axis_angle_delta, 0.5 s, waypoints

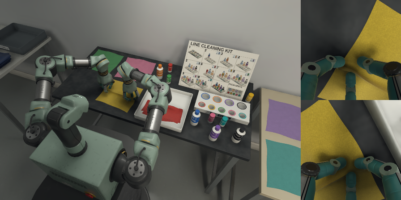R 546 46 15, 4 -7 -100, -90 -44 -1, 18, tips 0 -18 146, 14 8 145, -15 9 145. L 560 239 16, 6 7 -100, 83 -56 1, 24, tips 0 21 147, 18 -10 147, -16 -10 146. Base. Camera -173 -342 946, 61 22 -76, 35 -94 0

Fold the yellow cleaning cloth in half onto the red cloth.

right position: 0.6 0.3 -0.1; gripper: 0.3; thumb: 0.0 0.6 -0.2; index: -0.8 -0.4 -0.3; middle: 0.8 -0.4 -0.3
left position: 0.5 -0.4 -0.2; gripper: 0.9; thumb: 0.0 -1.0 0.0; index: -0.7 0.4 0.0; middle: 0.3 0.2 0.1
base: 0.0 0.0 0.0
